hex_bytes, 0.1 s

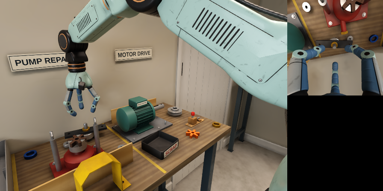R -242 248 593, -1 100 0, -100 -1 6, 59, tips 0 -38 146, 32 19 147, -32 18 146. Base. Camera 390, -1 31 95, 100 2 0

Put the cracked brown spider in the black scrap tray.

8F97D17747FC7FF7B88E3800800800800800800800800800800800800
